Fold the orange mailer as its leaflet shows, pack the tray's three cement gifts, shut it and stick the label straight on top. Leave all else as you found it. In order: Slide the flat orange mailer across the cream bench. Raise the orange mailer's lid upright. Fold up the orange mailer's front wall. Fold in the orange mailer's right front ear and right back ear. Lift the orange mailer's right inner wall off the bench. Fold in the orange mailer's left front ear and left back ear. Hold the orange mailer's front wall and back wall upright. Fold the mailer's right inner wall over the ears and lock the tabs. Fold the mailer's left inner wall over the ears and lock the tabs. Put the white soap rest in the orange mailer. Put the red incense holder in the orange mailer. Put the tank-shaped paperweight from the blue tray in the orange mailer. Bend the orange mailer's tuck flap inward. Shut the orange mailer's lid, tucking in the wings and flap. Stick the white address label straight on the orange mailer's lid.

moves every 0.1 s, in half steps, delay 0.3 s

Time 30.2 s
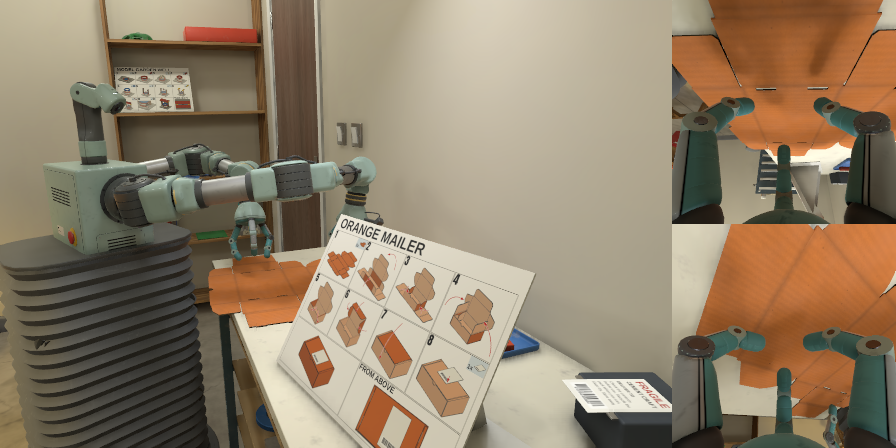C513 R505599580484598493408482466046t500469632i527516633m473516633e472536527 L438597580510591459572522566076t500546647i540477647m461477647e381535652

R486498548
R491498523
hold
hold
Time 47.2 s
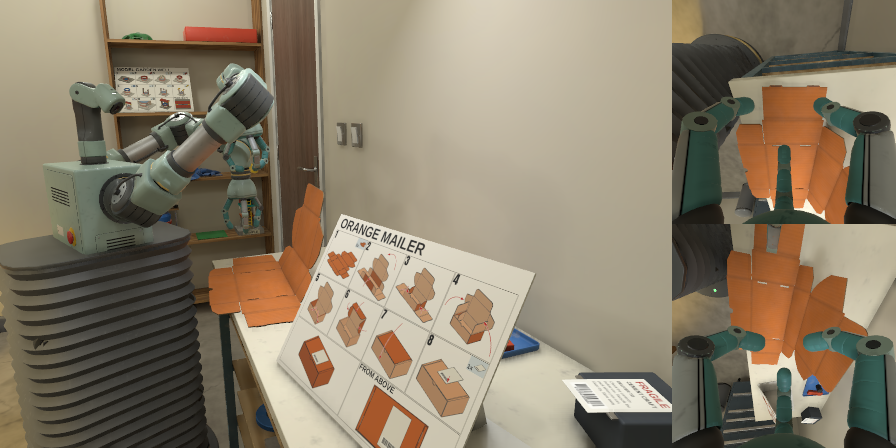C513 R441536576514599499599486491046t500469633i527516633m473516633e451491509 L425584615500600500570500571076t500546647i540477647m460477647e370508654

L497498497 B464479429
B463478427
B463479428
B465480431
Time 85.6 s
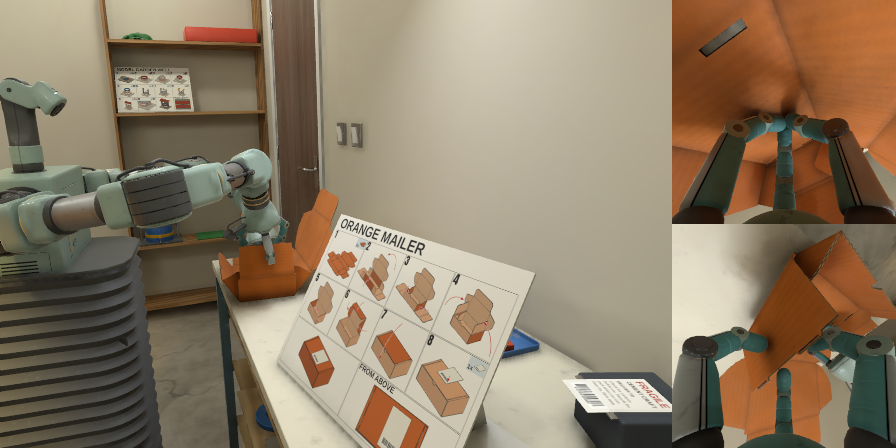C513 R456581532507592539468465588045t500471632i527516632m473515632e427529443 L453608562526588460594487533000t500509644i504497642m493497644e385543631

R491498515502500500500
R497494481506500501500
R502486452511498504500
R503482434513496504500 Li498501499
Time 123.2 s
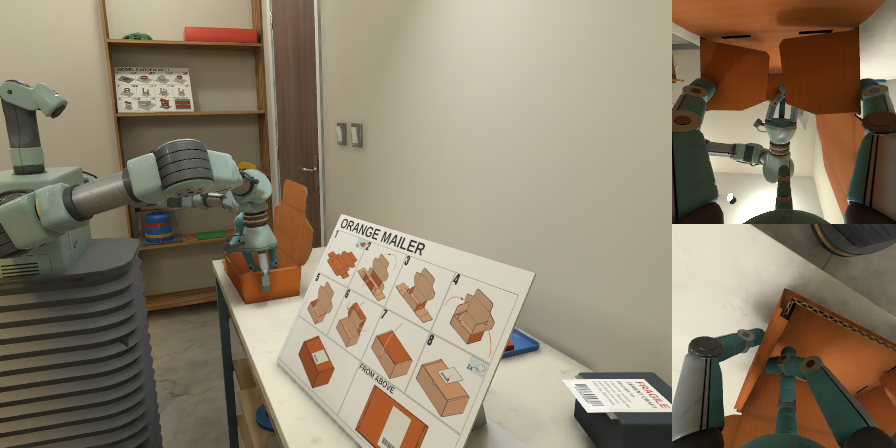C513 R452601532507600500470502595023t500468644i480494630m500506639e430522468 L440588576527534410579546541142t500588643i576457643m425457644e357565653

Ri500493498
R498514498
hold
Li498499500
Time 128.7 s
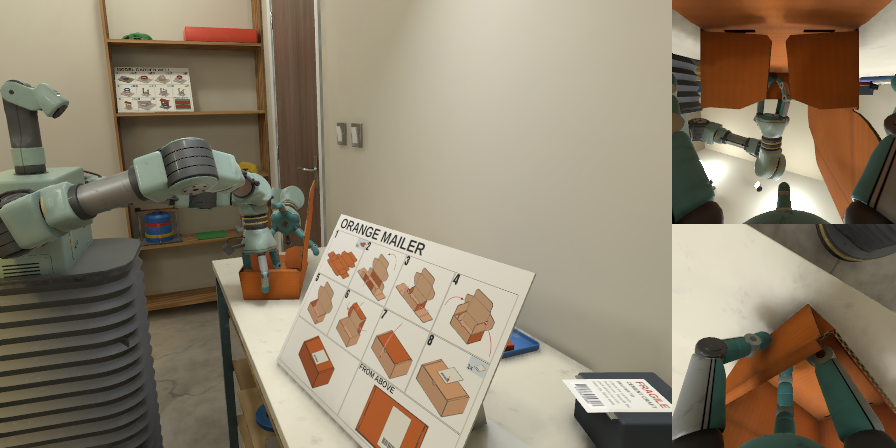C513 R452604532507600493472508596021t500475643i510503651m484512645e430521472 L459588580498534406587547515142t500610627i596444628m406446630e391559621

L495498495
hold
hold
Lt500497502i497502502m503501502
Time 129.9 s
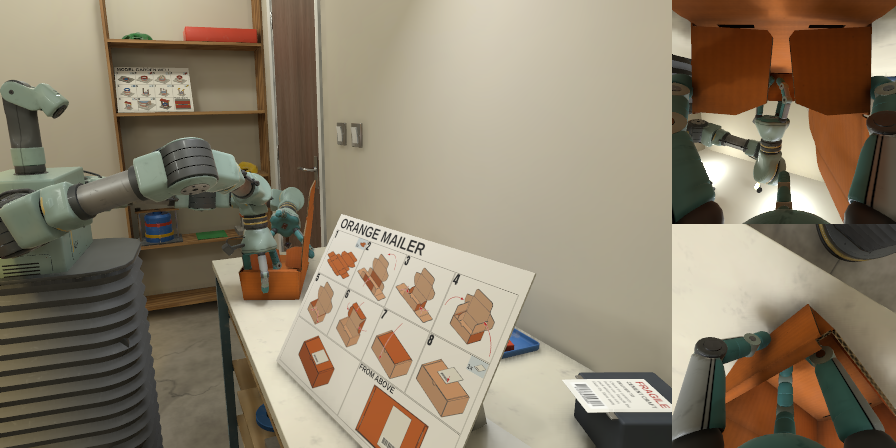C513 R452604532507599493472509595021t500475643i510503651m484512645e430521472 L459588577498534406587547515142t500593640i588449634m419453640e390560622

Ri501510500 Lt500474509i455526514m540523507
Ri500517500 Lt500478506i467520509
Ri500517500 Lt500471509i463526511m523513501
Ri500517498 Lt500480507i475523510m502501501
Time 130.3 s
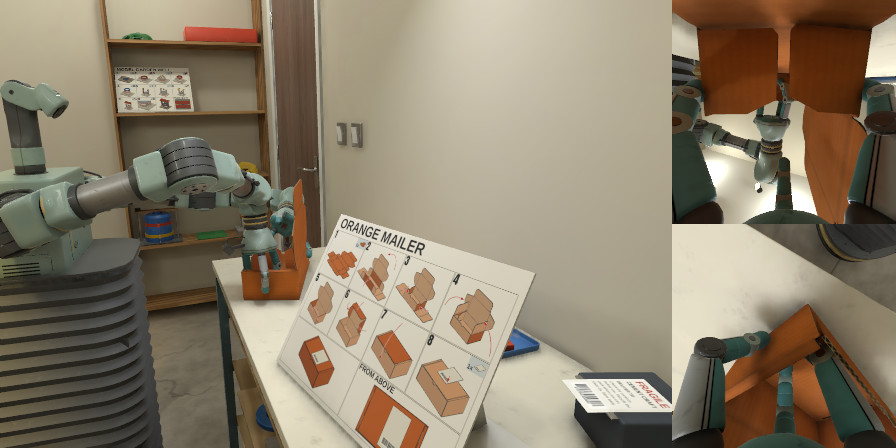C513 R452604532507599493472509596023t500474644i512502651m484512645e430521472 L459588577497534406587547515142t500586642i575455641m443467649e390560622

Ri504511499 Lt500488505i485520509m487492501
Ri507504500 Lt500492503i490518508m478487500
Ri512492502 Lt499495502i492516507m479488498
Lt499496502i493513506m484491497
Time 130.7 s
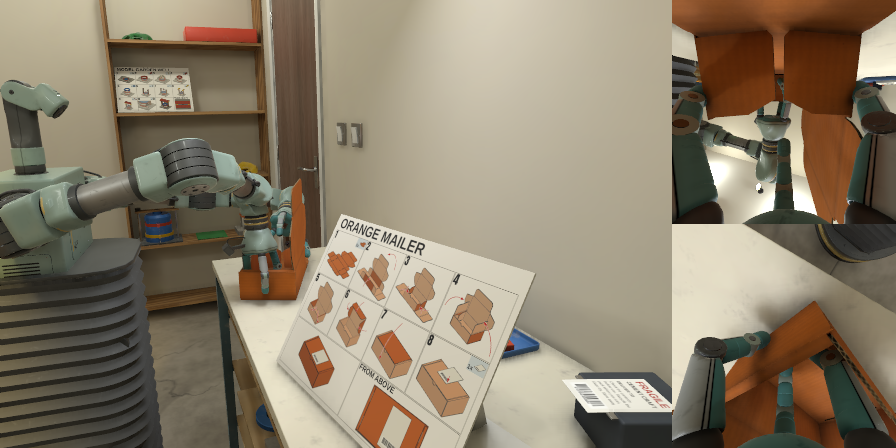C513 R452604532507600493472508596029t500474644i507520649m484512645e430522471 L459588578497535406587546515124t500582646i573450642m466480652e390560622

Lt499497501i492511505m488493497
Lt500497501i492509505m491495498
Lt500497501i493507505m494496498
Lt500498501i493507505m496498499
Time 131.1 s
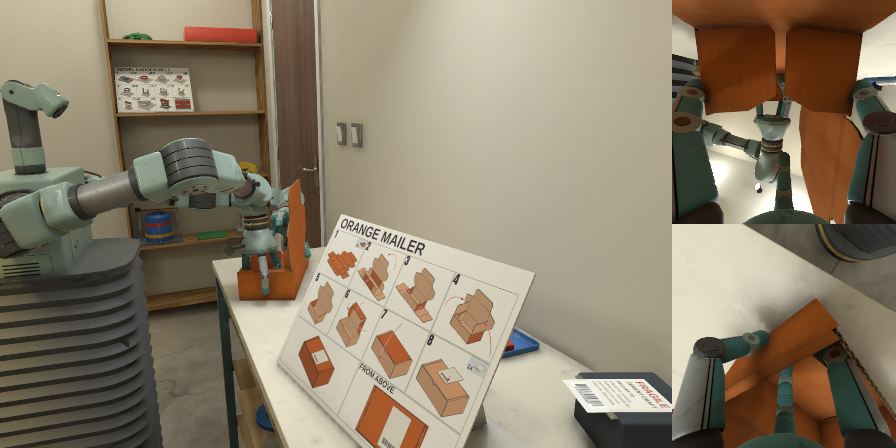C513 R452604532507600493472509596029t500473644i513516650m484512645e430522472 L459588577497535406587547515142t500585645i578453642m442466650e390560622

L495498493i493506505m497498499
L491498494498496498500t500498501
L487500496498494498500m498499499
R498496502504498501500 L476500496498488498500i493506504
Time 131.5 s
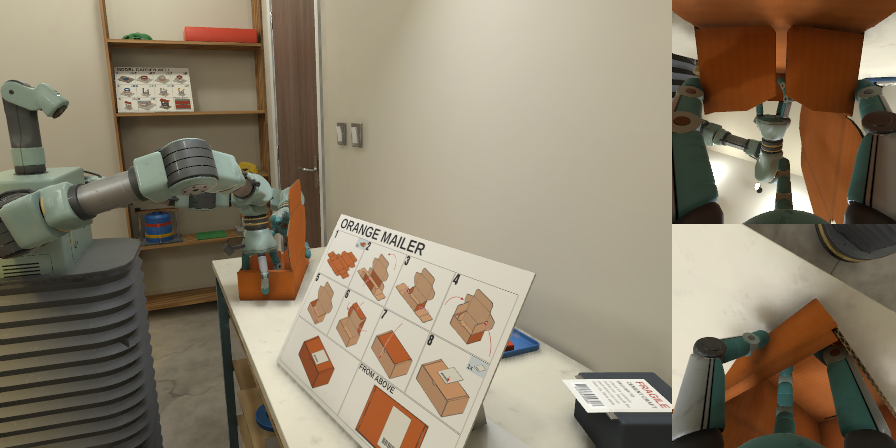C513 R452604532507600493472509596029t500473644i514515650m484512645e430522472 L459588577497535406587547515142t500586645i580453641m434462648e390560622

L468498496500484498500
R496494499506498501500 L458496495500478500500
R496494501506498501500i493496500 L452494494498476500500e423516580
R496494499508498501500 L448494493498474500500
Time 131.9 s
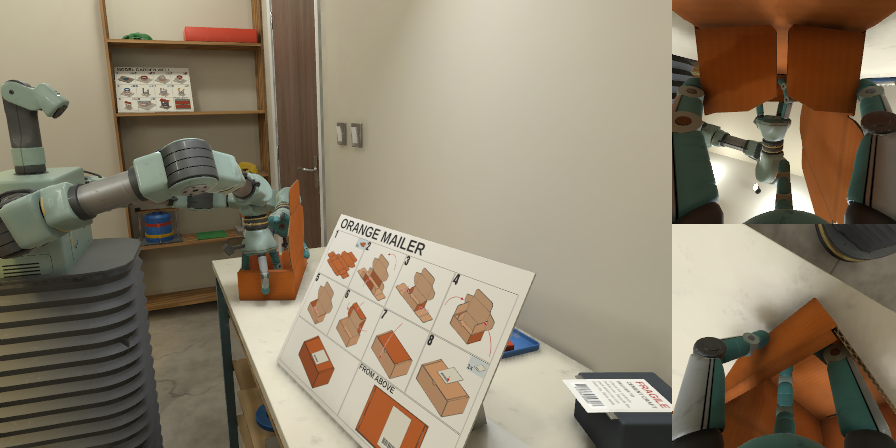C513 R452604532507600494472508596030t500473644i516514651m484512645e430522472 L457589577500535406587547518142t500587644i579453642m432461647e387561627

R498494500508500501500i492497500 L446494493498472498500
R498494500i491496499 L447496489498472500500i495504503
R498494500506500501500i492495499 L451498489498474500500
Ri495495498 L457496489498478500500
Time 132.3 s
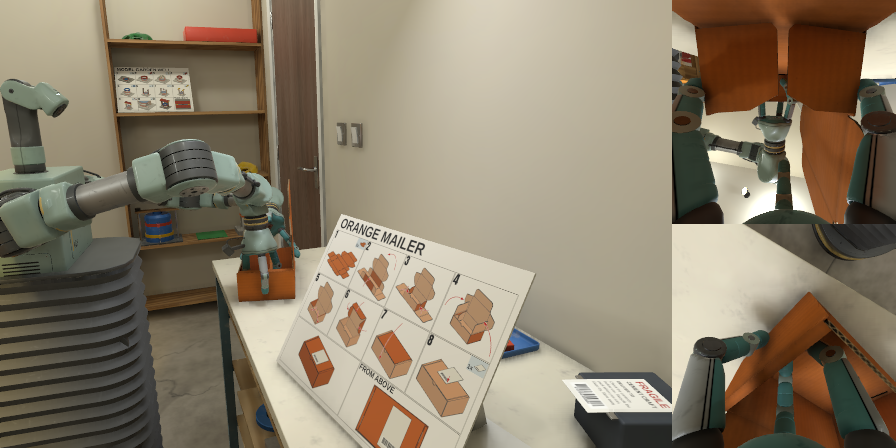C513 R452604532506600497471504596027t500473644i512512651m484512645e430522469 L450588577513535407583547529142t500587644i578454642m432461647e374563641

R498494500506498501500 L465496490498482500500
L473496489500486498500
L483496491
L491498494500496500500
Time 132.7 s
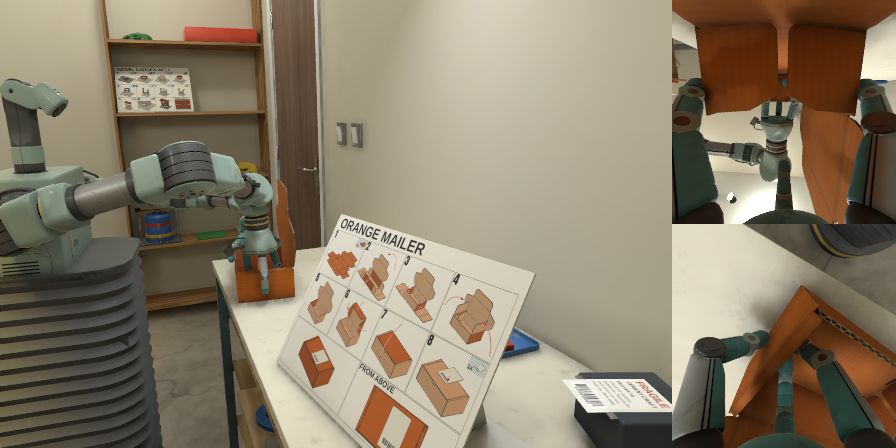C513 R452603532505600500472502596023t500473644i505510651m484512645e430523467 L442588576526534410578547541142t500587644i578454642m432461647e361565651

hold
L499498496
hold
hold
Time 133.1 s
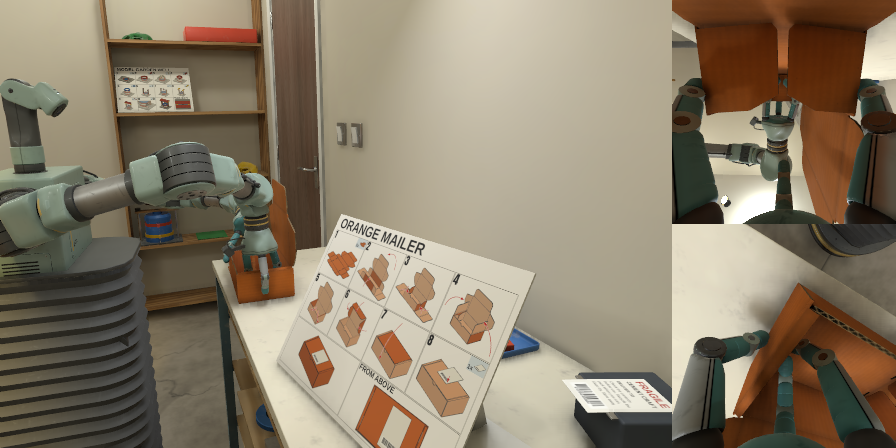C513 R452603532505600501471500596022t500473644i505509650m484512645e430523466 L440588575531535411576547545142t500587644i578454642m432461647e356565654

Rt500509503i509503500
Rt500508504
Ri509502500
R496498501i511502501
Ri508501502
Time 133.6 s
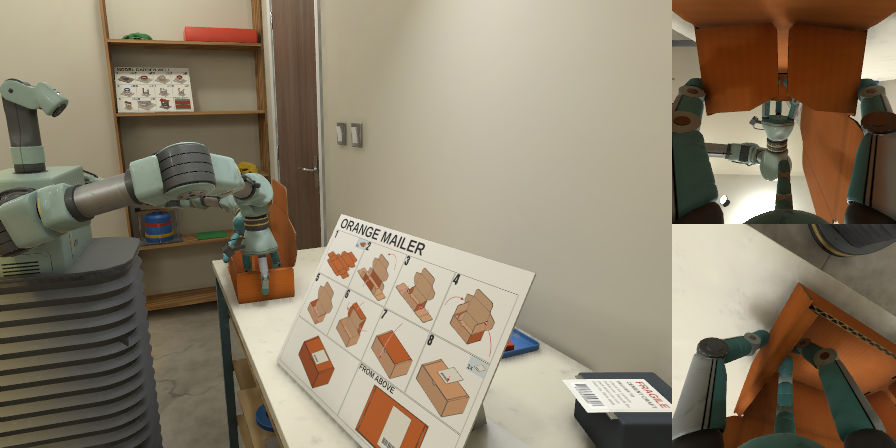C513 R452603532505600501471500596024t500474647i508510650m484512645e430523466 L440588575531534411576547545142t500587644i578454642m432461647e356565654

Rt500507498i505500503
Ri495497501
hold
hold
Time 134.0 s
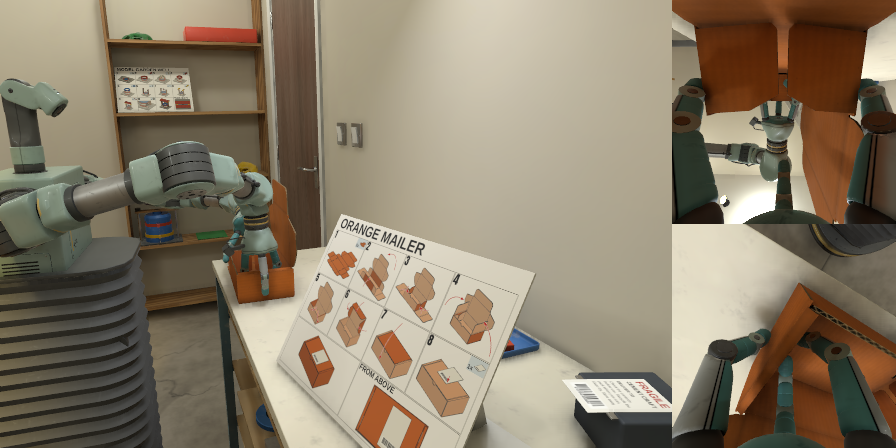C513 R452603532505600501471500596030t500474650i519514651m484512645e430523466 L440588575531535411576547545142t500588644i578454642m432461647e356565654

hold
hold
R498496500504500501500t500508497i496494494m504495501
R499494496506500501500t500512495i484487491m501497499
R499494492506498501500t500520492i475482485m511492494
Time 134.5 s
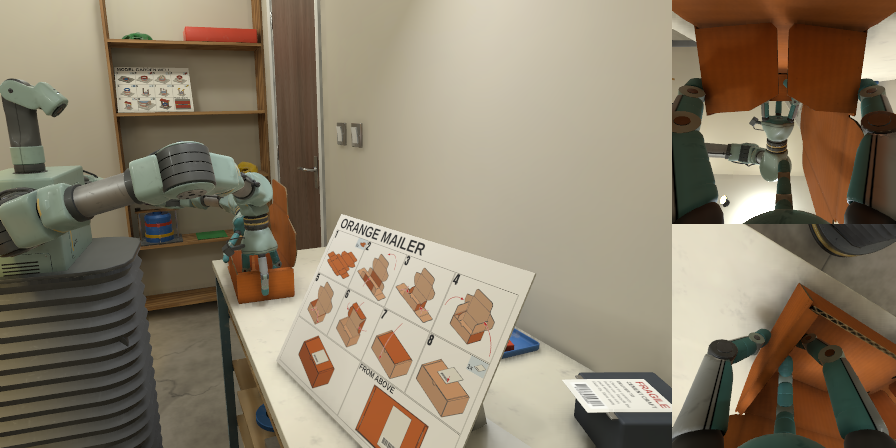C513 R452603532505600501471500596027t500475650i515512652m484512645e430523466 L440588575531535411576547545142t500588644i578454642m432461647e356564654

R499492492506498501500t500527487i470480479m519488487
R499490492508498501500t500530484i474483478m522487484
R501490494508498501500t500525486i479486480m518490487
R501488494508498503500t500522488i480486482m516492489
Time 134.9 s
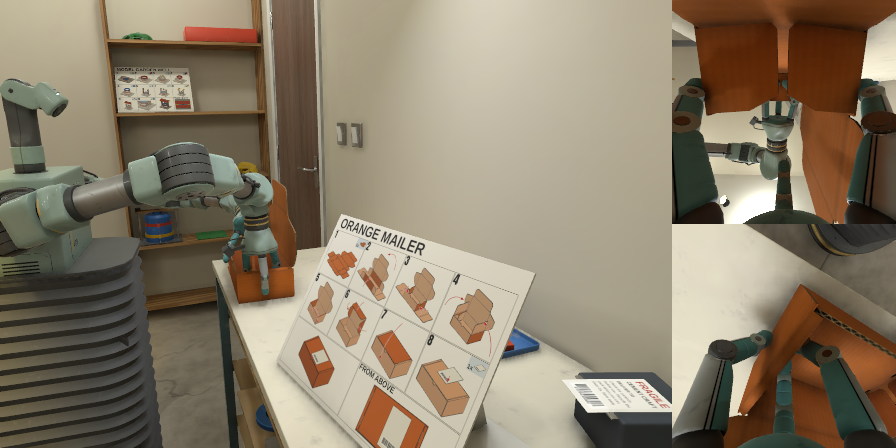C513 R452603531504600503471499596011t500479648i502503645m487508644e430523464 L440588575531535411576547545142t500588644i578454642m432461647e356564654

R499488496508498503500t500520490i482487484m514493491
R498486498508500503500t500519490i483487485m513494492
R498486498508500501500t500518491i484487486m512494493
R498486500508500501500i484488487m511494493
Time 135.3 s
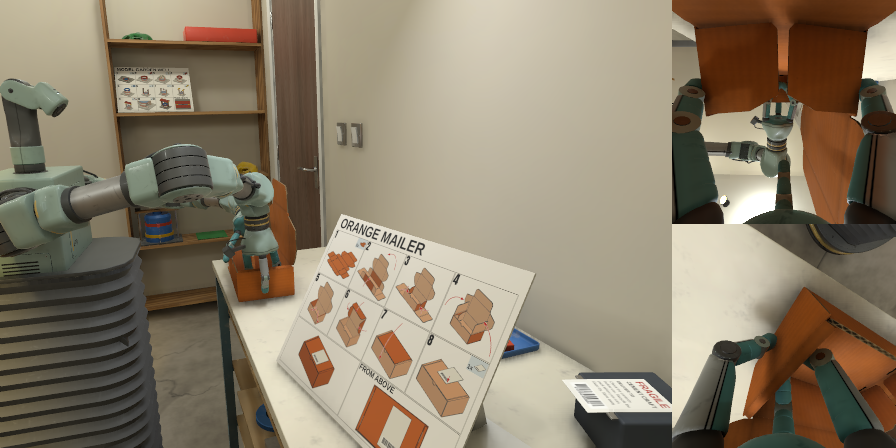C513 R453602530503600506470495595005t500483647i499502644m489505642e430524461 L440588575531535411576547545142t500588644i578454642m432461647e356564654

R498488500508500501500t500517491i485489487
R498488498508500503500t500517492i485489488m511494494
R498488498508500503500m510495494
hold
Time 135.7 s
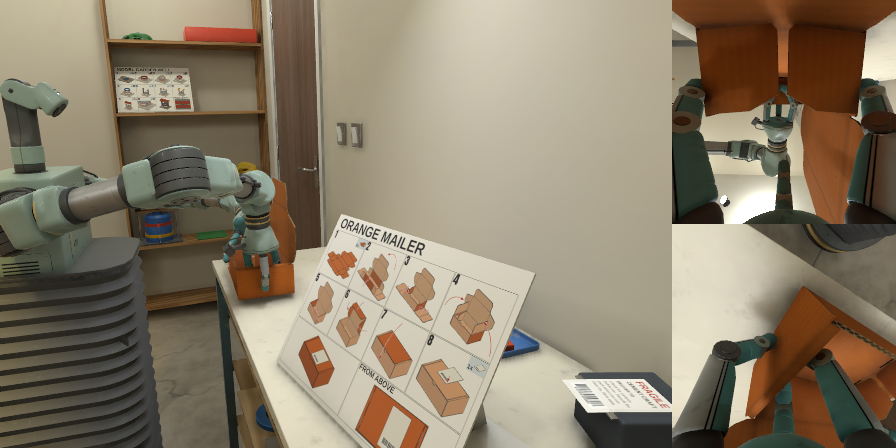C513 R453600530502599510470491595005t500483647i499502645m489506643e430524458 L440588575531534411576547545142t500588644i578454642m432461647e356565654

Rt500516492i486489488
Rt500515493i486489489m509495495
Ri487489489
hold
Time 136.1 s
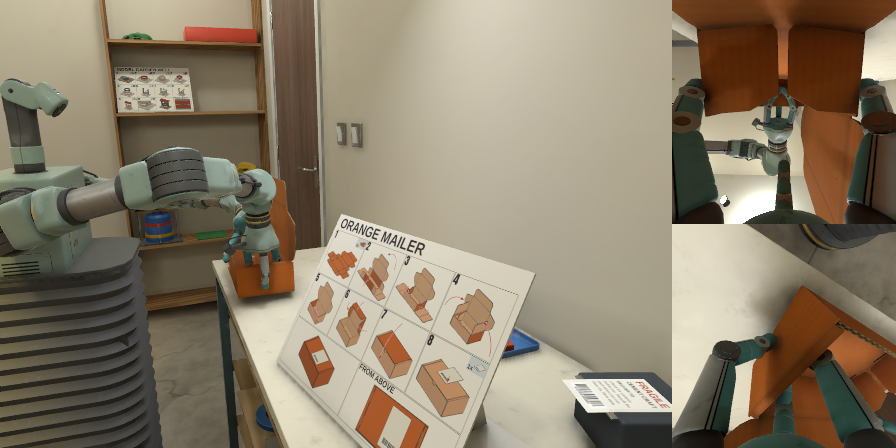C513 R453599529500599514470487594006t500483647i499503645m489506643e429524456 L440588575531534411576547545142t500588644i578454642m432461647e356565654

hold
R498500502498500498500
R498504502494500497500t500514493i488489490m508495495
R495508503490500496500
R495512503487500496500i488490490
R497514504483500495500
R497514504483500493500
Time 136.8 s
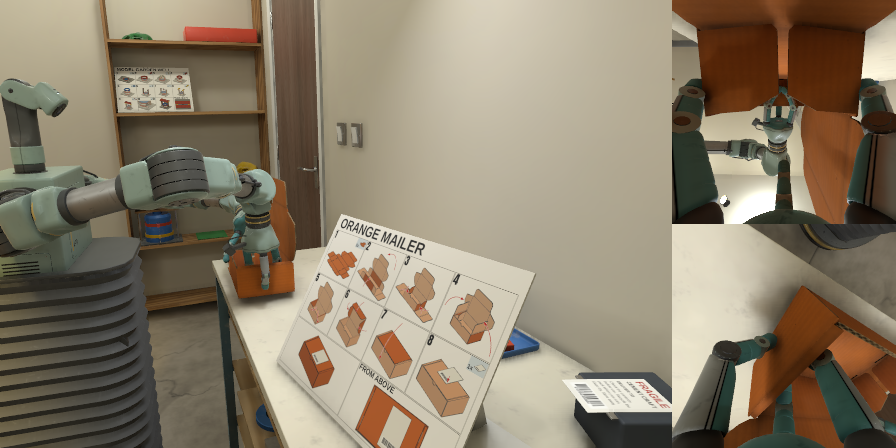C513 R453600529501599512470489595006t500483647i499503645m489506643e429524457 L440588575531535411576547545142t500588644i578454642m432461647e356565654

R497514504483502493500
R498514502483502493500t500515493i487490490m509495495
R498514502485502495500
R498510502487500496500
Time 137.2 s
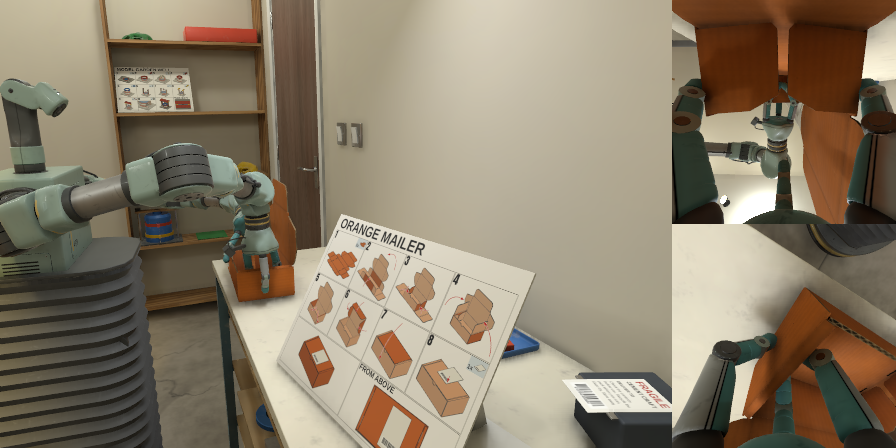C513 R453602530504600503469498595006t500483647i499502645m489506643e430523462 L440588575531534411576547545142t500588644i578454642m432461647e356565654

R498510500
hold
Ri488490490
hold
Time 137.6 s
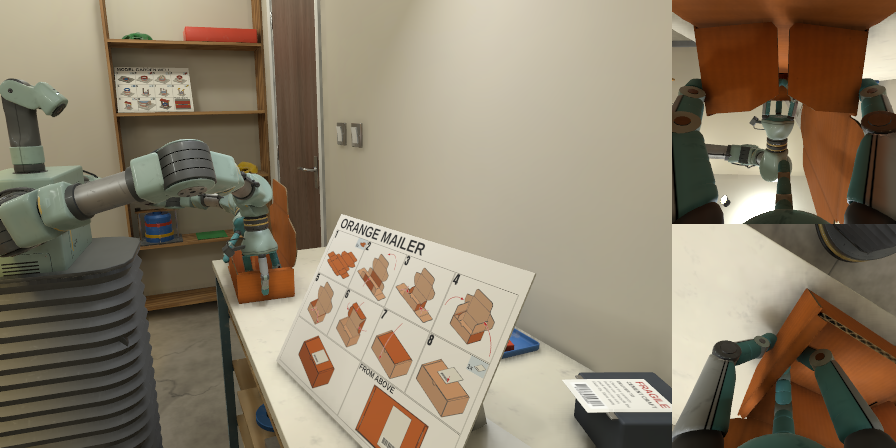C513 R453604530507600495470507595006t500482647i498502644m488506643e430522468 L440588575531534411576547545142t500588644i578454642m432461647e356565654

hold
R498508498498500500500
R498510498496500499500
R498514500492502499500
R498516500490502496500
R498518500489502496500
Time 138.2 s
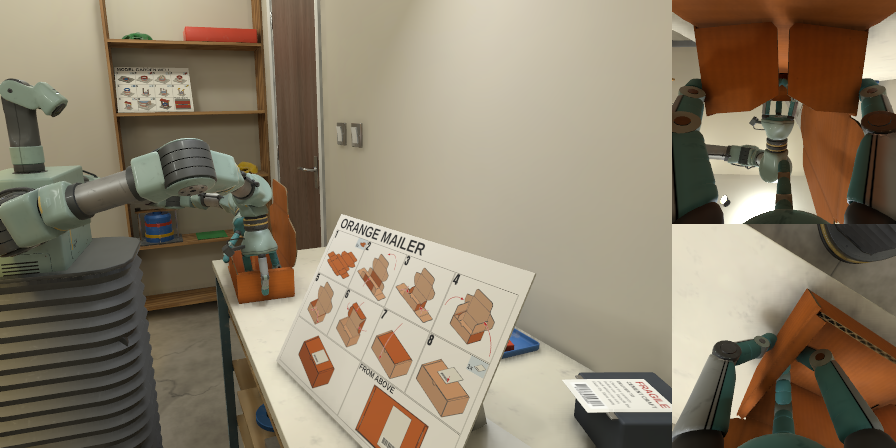C513 R453604530508600494470508595006t500483647i498502644m488506643e430522470 L440588575531534411576547545142t500588644i578454642m432461647e356565654

R498520500489500496500
R498520500488500498500
R498520500488500498500
R498518498490500498500m511495494
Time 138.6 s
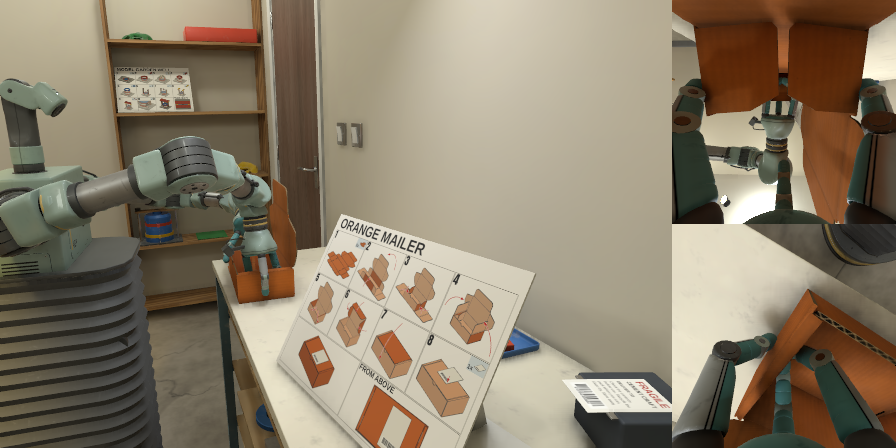C513 R453605530509599489471514595007t500483647i498503644m488506643e430521473 L440588575531534411576547545142t500588644i578454642m432461647e356565654

R498518498492500499500
R498514498t500516492i488489490
Ri488489489
hold
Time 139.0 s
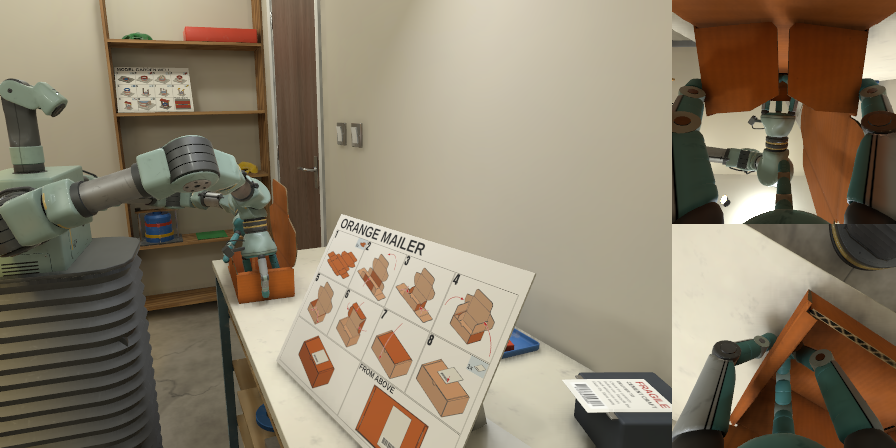C513 R453606530511598482472520594007t500482647i498503644m487506643e429521478 L440588575531534411576547545142t500588644i578454642m432461647e356565654

Rt500517492i487488489m512494493
Rm513494493
Rt500518491i486488488
Rt500516492i489490490m512495494
Rt500510496i500496497m507498498
Rt500503499i513504502m500502502
Rt500501500i517506503m498503503
Rt500500499i515505503
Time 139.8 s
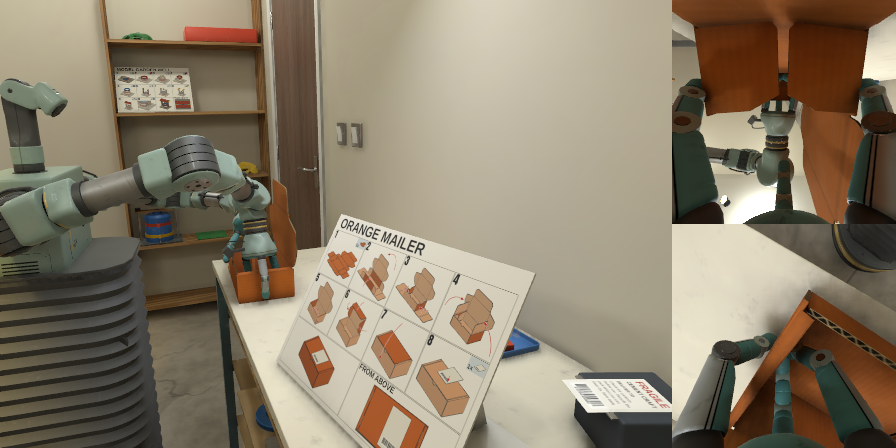C513 R453607530512597480472522593008t500482647i498503644m487506644e429521479 L440588575531534411576547545142t500588644i578454642m432461647e356565654

Rt500501499i513505503m496503503
Ri512505503m496504503
Ri512505504m495505503
Rt500503499i512505504m494506503
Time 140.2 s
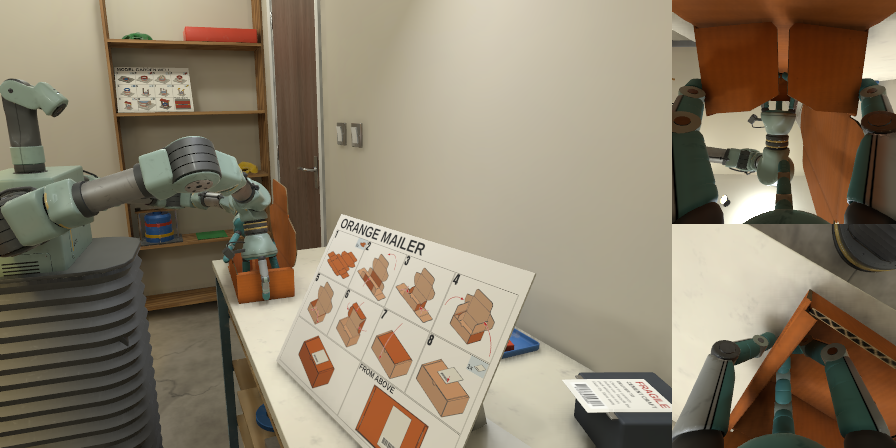C513 R453608530512597480472522593013t500481647i509506644m488506645e429522479 L440588575531534411576547545142t500588644i578454642m432461647e356565654

R496504497i511505505m494506504
R496504497i511506505m494506504
R496502497t500504499i503502502m500501501
Rt500507497i496499499m505497498
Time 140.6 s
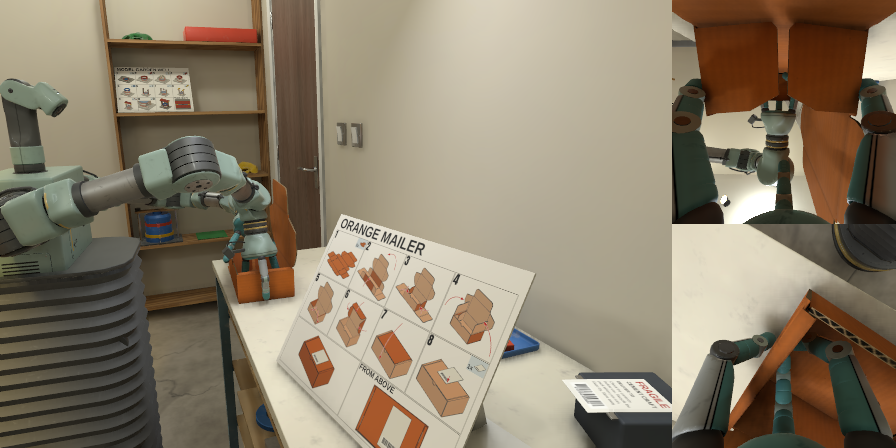C513 R453607530512597481472522593016t500481647i513507644m487507645e429522479 L440588575531534411576547545142t500588644i578454642m432461647e356565654

R496504497t500508497i494497498m507496497
Ri495498498m506497497
Rt500506498i499499500m502499499
Rt500504498i502501501m499500500
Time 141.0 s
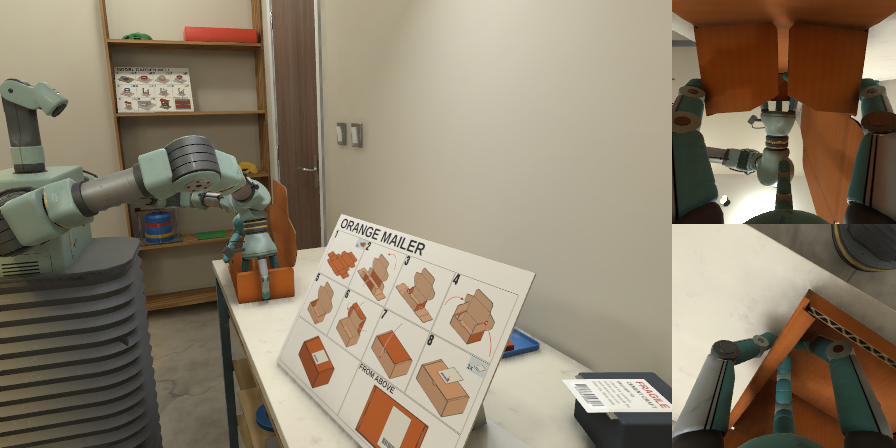C513 R453607530511597481472522593016t500481647i513507645m488507645e429521479 L440588575531534411576547545142t500588644i578454642m432461647e356565654

Rt500503499i503502502m497501501
Rt500502499
Rt500499500i506504502m494503502
Rt500492500i512507503m488506502
Rt500488500i515509503m484508502
Ri515509503m485508502
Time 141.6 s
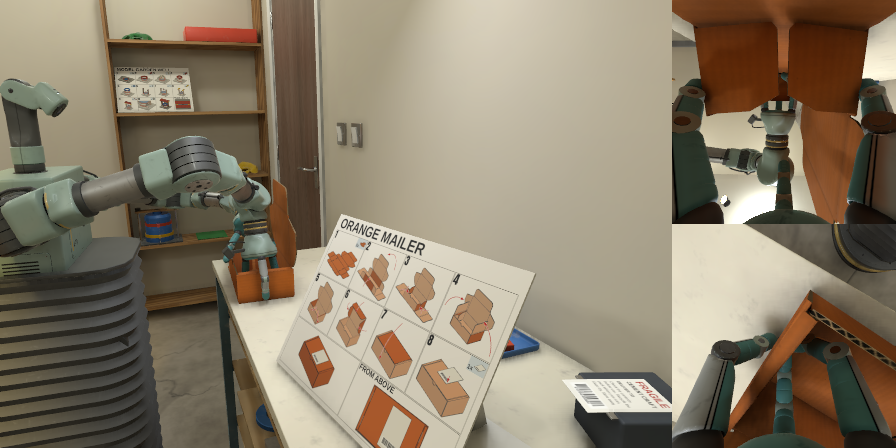C513 R453608530511597480472522593012t500482647i511506644m490506644e429521479 L440588575531534411576547545142t500588644i578454642m432461647e356565654

Ri515509503m487508502
Ri515508503m490507502
Ri515508503m492506501
Ri514508503m493505501
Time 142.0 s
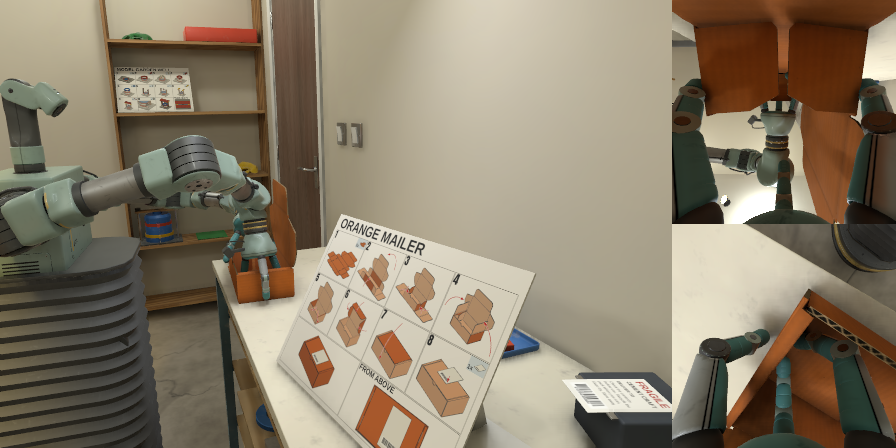C513 R453607531512597480472522593033t500471647i518511644m478512645e429521479 L440588575531534411576547545142t500588644i578454642m432461647e356565654

R496504497i514508503
R496504499
R496502499i512507504m498502501
R494502501m500501501
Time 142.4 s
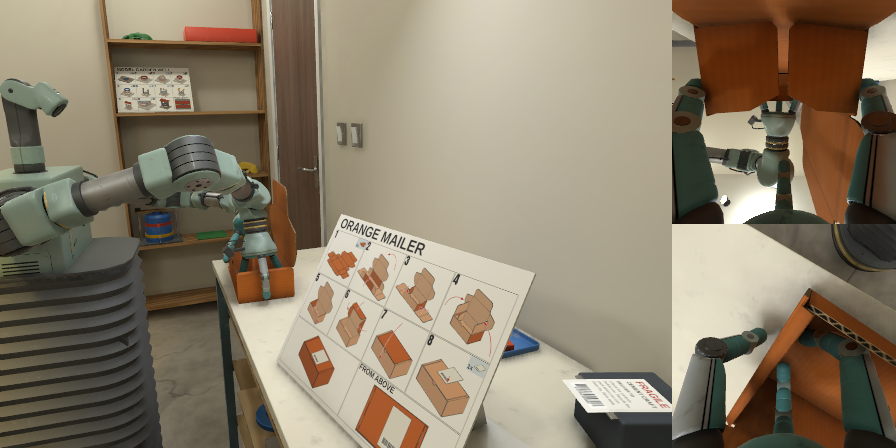C513 R453607531512597481472522593045t500469647i524514645m471516646e429521479 L440588575531534411576547545142t500588644i578454642m432461647e356565654

R494500501i510507504m502500501
R494502501m505497500
R496502499i508506503
Ri506506503
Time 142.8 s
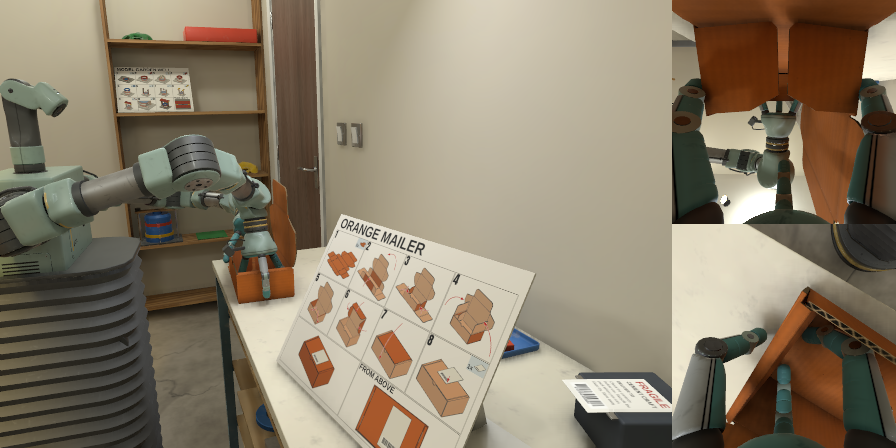C513 R453606531511597481472522593051t500469647i529515646m468519647e429521479 L440588575531534411576547545142t500588644i578454642m432461647e356565654

Ri505506502m502499499
Ri503506502
Ri502505502
Ri501505502
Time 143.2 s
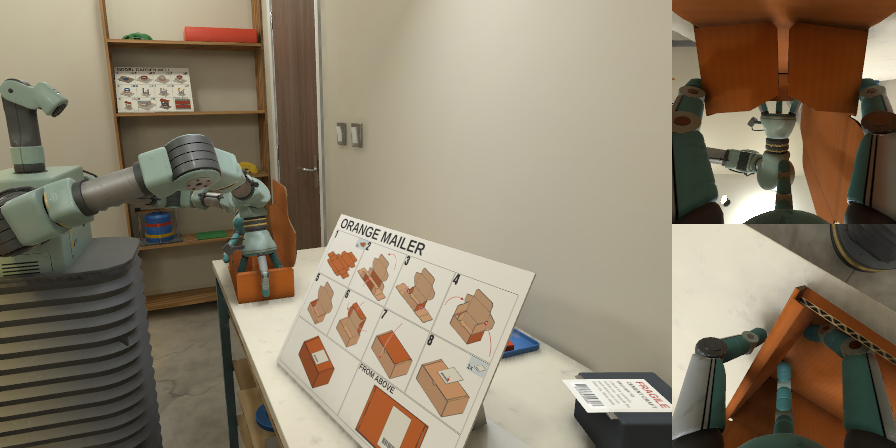C513 R452606532511597481472522593049t500469647i531516647m472516647e429521480 L440588575531534411576547545142t500588644i578454642m432461647e356565654

R499502496503500496500t500506500i494499500m504497500
R503496494508500489500i493497499
R507490493515500482500i492497499m504497500
R511482494523498475500t500501500i493497499m503498500
R511476494528496470500t500509497i489494496m509494496
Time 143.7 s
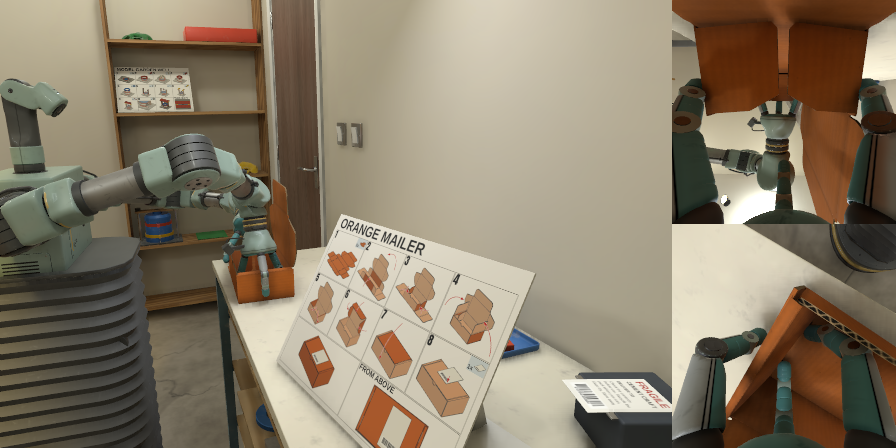C513 R452606532511598481471522593047t500471647i530516648m474516647e429521480 L440588575531534411576547545142t500588644i578454642m432461647e356565654

R513476496528496466500t500515493i483490491m517490491e497488447
R513482498527494462500m515491492e499500447
R512486500527494460500t500510497i493495497m507495498e505524448
R512488500527494460500t500504499i503501502m498500502e509546447
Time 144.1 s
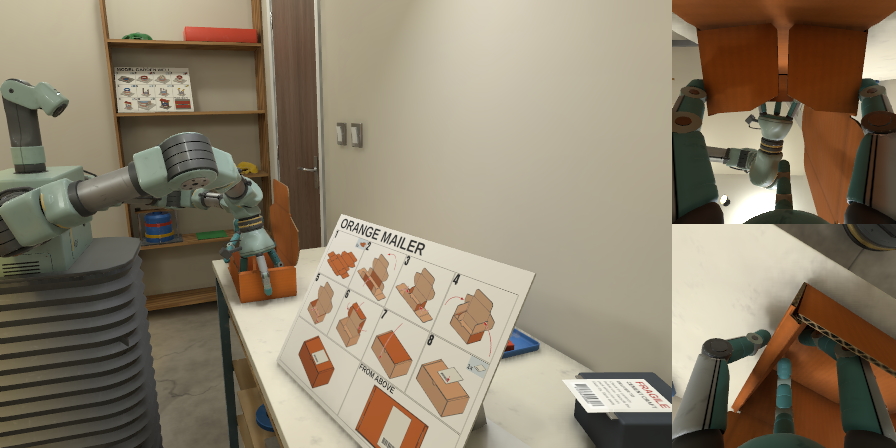C513 R454604531523597491473515595034t500475647i522513646m479512646e429519472 L440588575531534411576547545142t500588644i577454643m432461647e356565654

R514490502527494460500t500501501i508504505m493503504e511556449
R512490500525494464500t500500501m492503503e508554455
R508492499520494469500t500499501i506503503m493503503e507552463
R506492499514496476500t500502500i502501501m497501502e505546470
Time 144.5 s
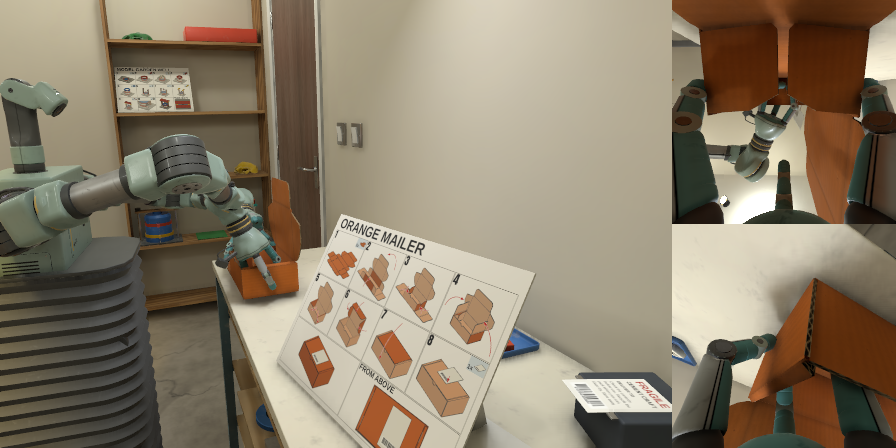C513 R457601532543590507472506596011t500482645i510506641m491506641e429521462 L440588575531534412576547545142t500589643i577454643m432461647e356564654

Rt500502500i501500501m498501502
Rt500501500i501500501
Rm499500500
Rm499500500
